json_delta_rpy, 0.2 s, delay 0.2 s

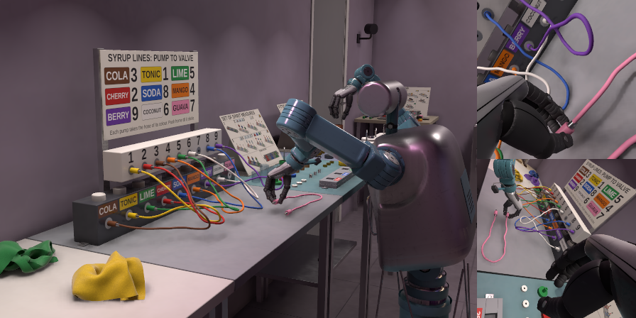R 426 -372 288, 8 17 -98, 58 79 19, 25, tips 15 27 124, 24 67 126, 7 67 125. L 486 151 44, 3 17 -99, -99 10 -1, 9, tips 15 -34 124, 23 -58 125, 6 -58 125. Base. Camera -217 1855 520, 44 -88 -18, -89 -45 0

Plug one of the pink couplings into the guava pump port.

{"left": {"position": {"x": 2.6, "y": -11.0, "z": 31.8}, "rotation": {"roll": 0.0, "pitch": 0.9, "yaw": -7.6}, "grip": 0.00}}
